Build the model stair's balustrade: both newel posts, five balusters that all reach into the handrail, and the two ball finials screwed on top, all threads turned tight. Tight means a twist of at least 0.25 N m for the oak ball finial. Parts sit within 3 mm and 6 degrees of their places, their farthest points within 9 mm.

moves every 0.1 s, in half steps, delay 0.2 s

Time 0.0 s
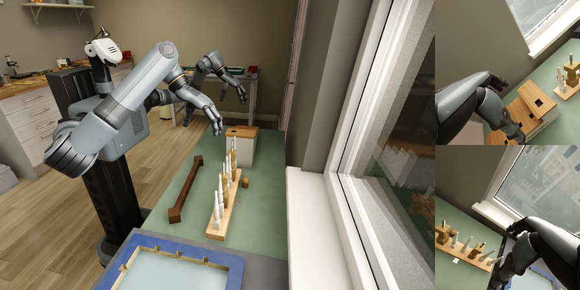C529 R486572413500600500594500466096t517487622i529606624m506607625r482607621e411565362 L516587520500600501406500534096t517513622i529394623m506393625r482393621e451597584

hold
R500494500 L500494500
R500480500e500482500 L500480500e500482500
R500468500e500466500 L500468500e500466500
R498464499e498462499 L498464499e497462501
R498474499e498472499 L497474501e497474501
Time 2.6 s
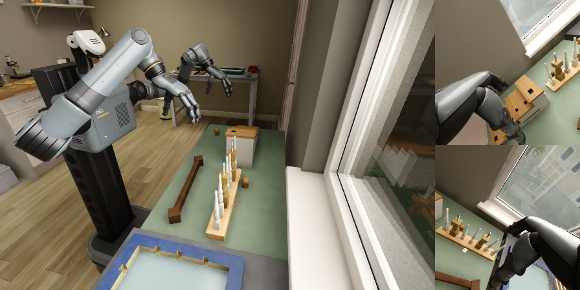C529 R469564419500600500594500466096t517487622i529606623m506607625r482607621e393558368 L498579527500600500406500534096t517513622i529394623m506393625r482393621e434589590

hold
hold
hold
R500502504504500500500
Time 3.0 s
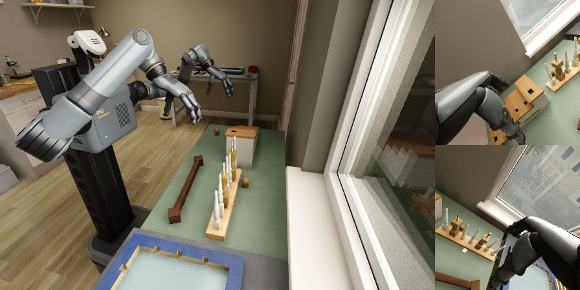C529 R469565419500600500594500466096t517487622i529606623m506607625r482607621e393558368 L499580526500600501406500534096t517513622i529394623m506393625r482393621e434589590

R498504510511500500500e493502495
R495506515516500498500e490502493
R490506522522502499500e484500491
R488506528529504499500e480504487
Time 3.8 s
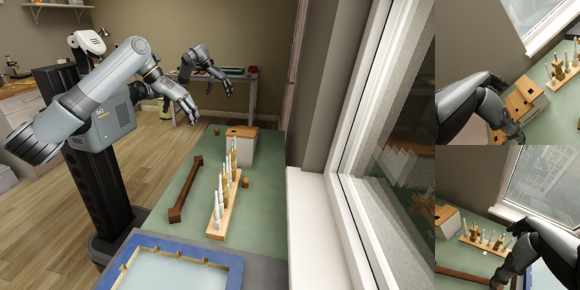C529 R466566430501594533593511464096t517487622i529606623m506607625r482607621e387559365 L499580526500600501406500534096t517513622i529394623m506393625r482393621e434589590

R471482551564514513500e460506481
R470474550571518518500e458506482
R472462545577524523500e455506483
R473452538583528529500e451506483
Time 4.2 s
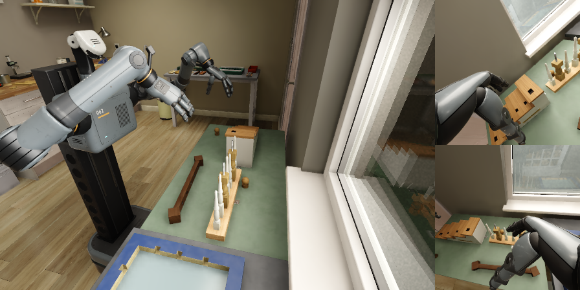C529 R460561442501570572587535465096t517487622i529606623m506607625r482607621e379560361 L499580526500600500406500534096t517513622i529394623m506393625r482393621e434589590

R479440528589532536500e447500486
R489432515595536543500e446500488
R500426496598540551500e448502490
R515424471602544557500e442498492
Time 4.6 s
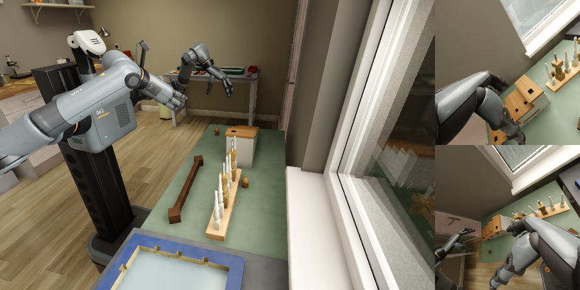C529 R456547449512513598566573483096t517487622i529606623m506607625r482607621e369560358 L499580526500600500406500534096t517513622i529394623m506393625r482393621e434589590

R529426447603548560500e441496494
R544432419606550563500e440490498
R554446390610552563500e440486502
R559464364610556563500e441484505
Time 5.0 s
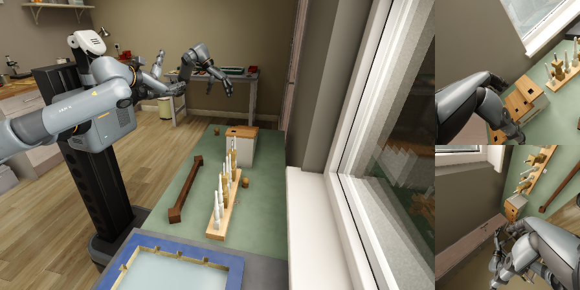C529 R463529437552456573531590532096t517487622i529606623m506607625r482607621e356559357 L499580526500600500406500534096t517513622i529394623m506393625r482393621e434589590

R557482339609558560500e444482508
R547500322610562554500e445482511
R534520310609564550500e448480514
R516538307606564546500e451476518
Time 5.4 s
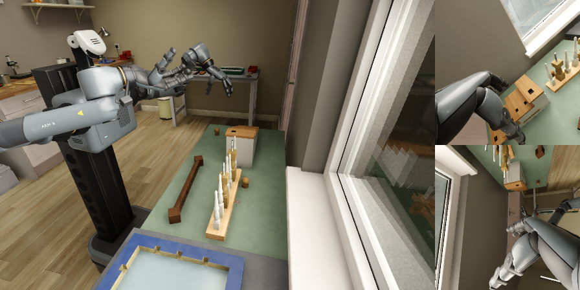C529 R476525401590456500524550583096t517487622i529606623m506607625r482607621e344555359 L499580526500600500406500534096t517513622i529394623m506393625r482393621e434589590

R496556309604566541500e454474520
R474572319601568537500
R453578331598570531500
R435588352593570527500
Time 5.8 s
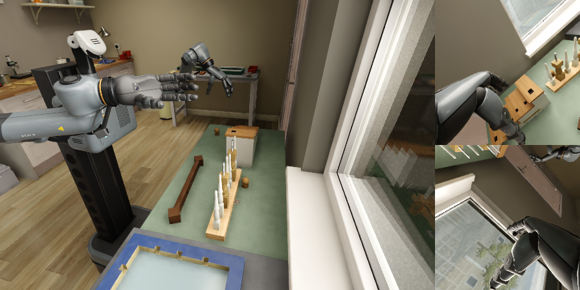C529 R474538358580509441560494580096t517487622i529606623m506607625r482607621e334550363 L499580526500600501406500534096t517513622i529394623m506393625r482393621e434589590

R421588374587570525500
R412584396581568520500
R408576415573566517500e475472526
R408564432568564514500e480472526
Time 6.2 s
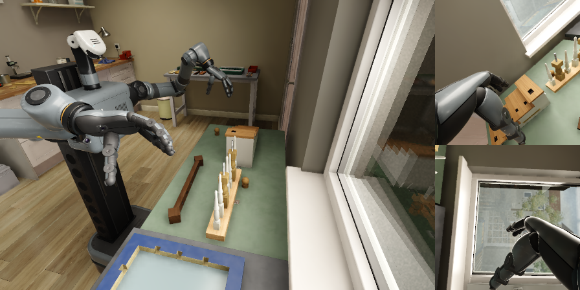C529 R454562328536569436593469518096t517487622i529606623m506607625r482607621e327544369 L499580526500600501406500534096t517513622i529394623m506393625r482393621e434589590

R409552448561560511500e483474525
R417540460553554508500e486478522
R424530469547548507500e489480519
R433520479541542505500e492482518
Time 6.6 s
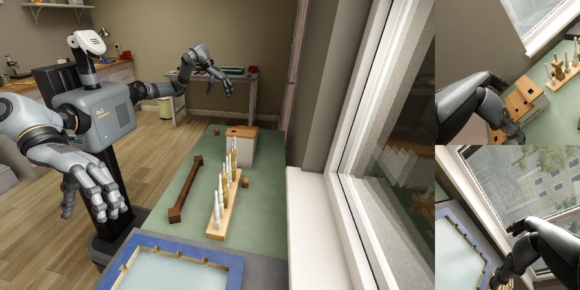C529 R436572319510591460593476470096t517487622i529606623m506607625r482607621e323539374 L499580526500600501406500534096t517513622i529394623m506393625r482393621e434589590

R443512486538538503500e493484517
R453508493532532503500e496486514
R460504496525526502500e496488514
R470502500520522500500e497490512
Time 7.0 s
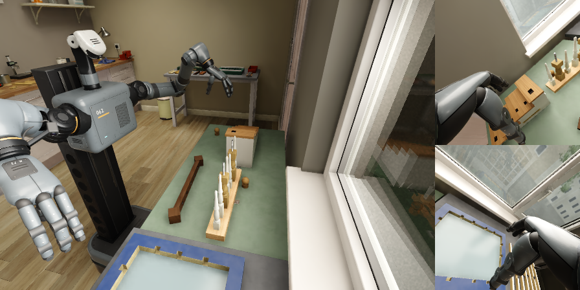C529 R422576317501599487580491441096t517487622i529606623m506607625r482607621e321535378 L499580526500600501406500534096t517513622i529394623m506393625r482393621e434589590

R478500501515518500500e499492508
R484500502511512500500e500494504
R491500500506506501500e499498502
hold
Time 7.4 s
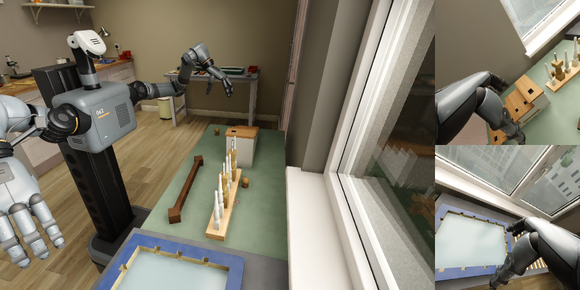C529 R417577318500600499571499430096t517487622i529606623m506607625r482607621e320533380 L499580526500600501406500534096t517513622i529394623m506393625r482393621e434589590

hold
R500498500
Lr500501500
Lr502518501
Lr504547491
Lr505562462
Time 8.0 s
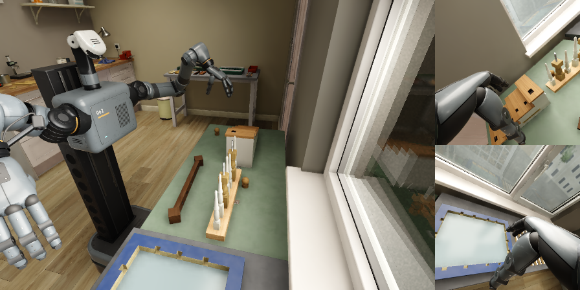C529 R417576318500600500571500429096t517487622i529606623m506607625r482607621e320533380 L499580526500600501406500534096t517513622i529394623m506393625r482394621e434589590

Lr503545447
Lr501519458
hold
Lr500500494
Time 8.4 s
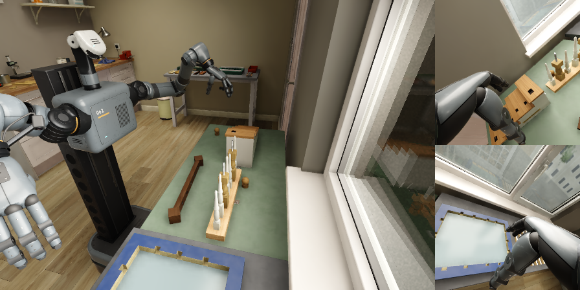C529 R417576318500600500571500429096t517487622i529606623m506607625r482607621e320533380 L499580526500600501406500534096t517513622i529394623m506393625r487460578e434589590

L501500498t500498501i500502501m500502500
L504502491t500493502i499507501m500508500
L508506477500498500500t500489502i499511501m500512500
L515512454t500490501i499512500m500512500
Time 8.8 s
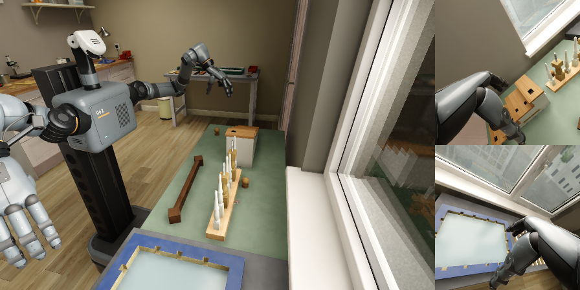C529 R417576318500600500571500429096t517487622i529606623m506607625r482607621e320533380 L499580526500600501406500534096t517512622i529395624m506394625r487460567e434589590

L522516433500496500500t500488500i499511500m500512500
L530520415t500490500i499512500m500512500
L533524403500496500500t500490500i499512500m500512500
L534526397498494499500t500488500i499512500m500512500
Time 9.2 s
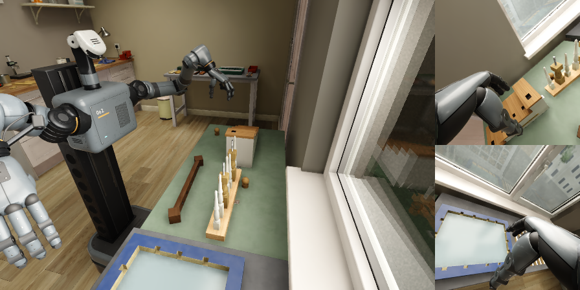C529 R417576318500600500571500429096t517487622i529606623m506607625r482607621e320533380 L503583515500600501405499532071t517498624i527411625m506410625r487460567e441585585

L535526395498494499500t500490500i499512500m500512500
L535526395499494497500t500490500i499510500m500512500
L534526397t500491500i499505500m500505500
L532524407498496499500t500499500i500501500m500501500
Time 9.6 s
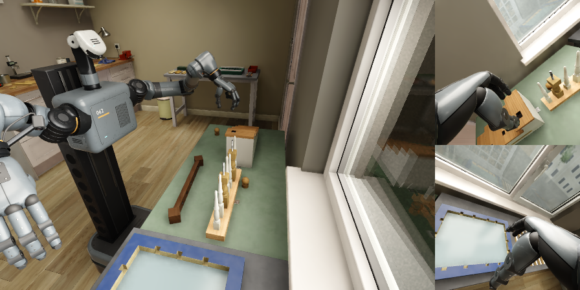C529 R417576318500600500571500429096t517487622i529606623m506607625r482607621e320533380 L510588493499600501404499529043t517485624i526426625m506425625r487460567e454585569

L526520420500496500500t500493499i499506499m500505499r500500499
L518514443t500499500i500502500m500502500r500500501
L511510464498498499500t500496499i500502499r500500501
L505506483t501485497i500506499m500506498r500500498
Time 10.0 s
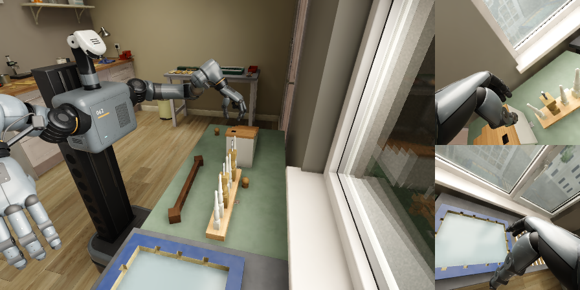C529 R417577317500600500571500429096t517487622i529606623m506607625r482607621e320533380 L516593473500600501403499526029t517477624i525433624m506432624r487460566e461586554

Lt500498500i500499500m500499500r500500499
L500500500
Lr500500501
Lm500499500
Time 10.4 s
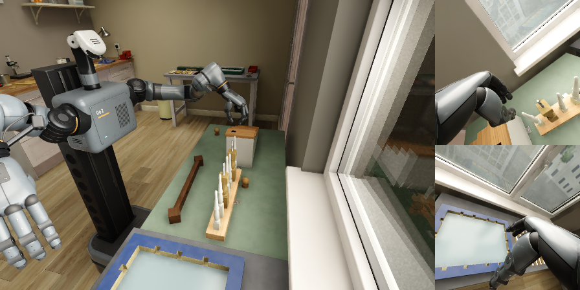C529 R417576318500600500571500429096t517487622i529606623m506607625r482607621e320533380 L517594471500600500403500525021t517471623i525434624m506433624r487460566e461586552

hold
hold
L500512500
L498526499
L498548499
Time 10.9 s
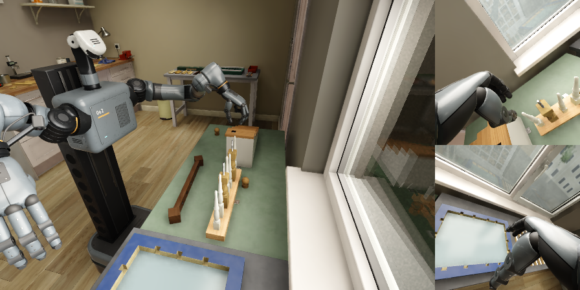C529 R417576318500600500571500429096t517487622i529606623m506607625r482607621e320533380 L517594471500600500403500525028t517475624i525431624m506431624r487460566e461587552

L497564501498502499500
L499578502
L499586502
L500586500
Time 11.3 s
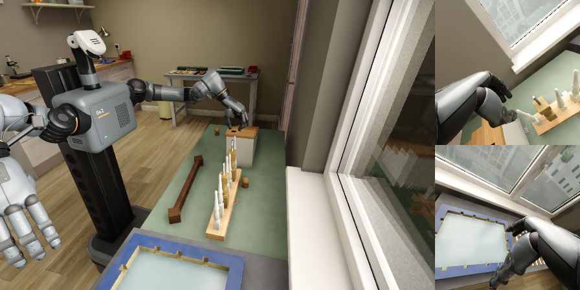C529 R417576318500600500571500429096t517487622i529606623m506607625r482607621e320533380 L517607471500600499403500526028t517475624i525431624m506431624r487460566e459593555

L500576500
L500562500501500498500
L500548500
L500530500
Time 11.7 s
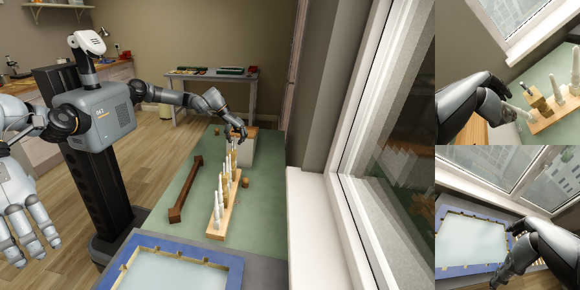C529 R417576318500600500571500429096t517487622i529606623m506607625r482607621e320533380 L516622471500600499403500526028t517475624i526431624m506431624r487460566e456600557

L500518500
L500506500
hold
hold
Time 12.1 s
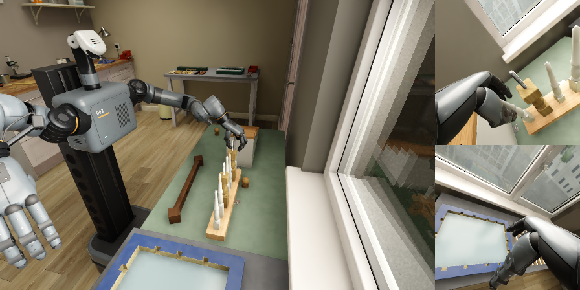C529 R417576318500600500571500429096t517487622i529606623m506607625r482607621e320533380 L517628471501600499403501526028t517475624i525431624m506431624r487460566e455602558

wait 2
L499500502t500494500i500504500m500504500
L497498501
L497498501i500504500m500504500
Lt500496500i500504500m500504500
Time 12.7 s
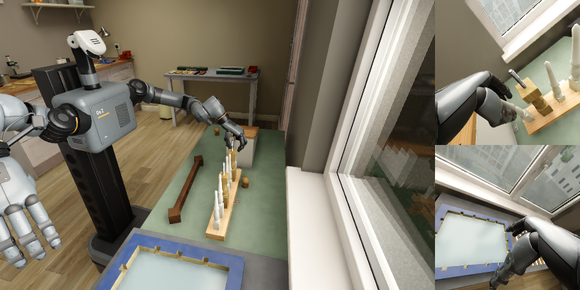C529 R417576318500600500571500429096t517487622i529606623m506607625r482607621e320533380 L516628471501600499403501526021t517471624i525434624m506434624r487460566e455602558

Lt500496500i500504500m500504500
Lt500496500i500504500m500504500
Lt500496500i500504500m500504500
Lt500496500i500504500m500504500
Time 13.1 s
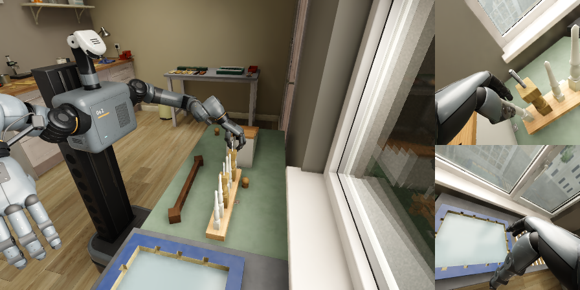C529 R417576318500600500571500429096t517487622i529606623m506607625r482607621e320533380 L516628471501600499403501526011t517466624i525439624m506439624r487460566e455602558

Lt500496500i500504500m500504500
Lt500501500i500505500m500499500
L500496500t500497499i500501500m500501500e504490502
L500488500t500492498i500501499m500503499r500500499
